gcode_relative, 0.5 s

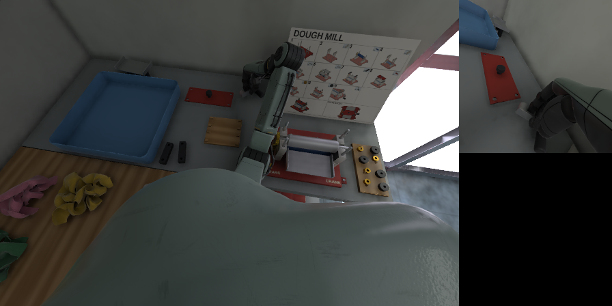R 623 -310 846, 4 3 -100, 99 16 5, 0, tips 18 46 147, 32 63 149, 9 65 149, -13 51 67. Base. Camera 91 -20 1412, 43 -16 -89, -34 -94 0

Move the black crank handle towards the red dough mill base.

G91 G1 X3.7 Y-1.2 Z12.2 A-0.9 B-0.1 C0.4 S0.0
M100 (middle) 0.4 -0.9 -0.9
M100 (base) -0.3 0.0 0.0
